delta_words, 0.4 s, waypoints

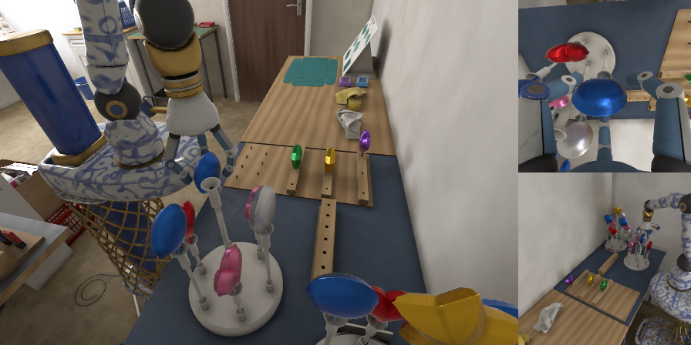R -124 305 388, 2 100 -3, 75 0 67, 67, tips 0 -42 146, 36 21 147, -36 21 147. Base. Camera 600, -4 64 77, 100 7 0

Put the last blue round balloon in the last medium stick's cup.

R near 2 tipaway 1 cw 1 close 1t500503500i498498500m502498500 B500500500
